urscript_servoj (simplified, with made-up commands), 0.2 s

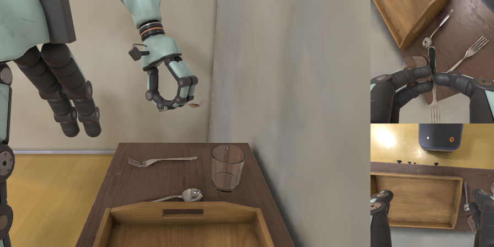R joints -20 29 6 103 -44 70 -69, 528 -65 266, 0 0 -100, 0 100 0, 152, tips 0 -92 177, 15 90 178, -15 90 178. L joints 40 34 34 102 -28 39 -48, 651 288 173, 31 -40 -87, -74 47 -48, 1, tips 0 14 158, 15 -10 160, -15 -9 160. Torso joints 542. Camera 664 -271 423, 2 88 -47, 100 -1 1
right: servoj([-0.3543, 0.4985, 0.1054, 1.8000, -0.7635, 1.2288, -1.2067])
right: rq_move(0)
right: set_thumb([0.000, -0.092, 0.177])
right: set_index([0.015, 0.090, 0.178])
right: set_middle([-0.015, 0.090, 0.178])
left: servoj([0.7011, 0.5986, 0.5913, 1.7718, -0.4915, 0.6784, -0.8380])
left: rq_move(253)
left: set_thumb([0.000, 0.014, 0.158])
left: set_index([0.015, -0.010, 0.160])
left: set_middle([-0.015, -0.009, 0.160])
set_torso([0.542])

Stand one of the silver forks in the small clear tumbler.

left: servoj([0.6901, 0.6244, 0.6120, 1.7172, -0.4055, 0.6843, -0.7545])
left: rq_move(255)
left: set_thumb([0.000, 0.012, 0.157])
left: set_index([0.015, -0.008, 0.159])
left: set_middle([-0.015, -0.007, 0.159])
